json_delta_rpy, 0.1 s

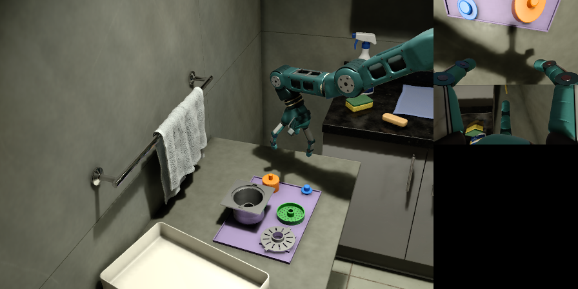R 548 -128 118, 12 -9 -99, 95 -28 14, 115, tips 0 -68 153, 56 32 153, -56 32 153. Camera -1 1139 1051, 47 -69 -56, -85 -52 -7

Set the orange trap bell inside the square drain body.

{"arm": {"position": {"x": 4.9, "y": 4.9, "z": 1.2}, "rotation": {"roll": -0.1, "pitch": -0.9, "yaw": -3.8}, "grip": 0.67, "thumb": {"thumb_x": 0.0, "thumb_y": 3.6, "thumb_z": 0.0}, "index": {"index_x": -3.1, "index_y": -1.8, "index_z": 0.0}, "middle": {"middle_x": 3.1, "middle_y": -1.8, "middle_z": 0.0}}}
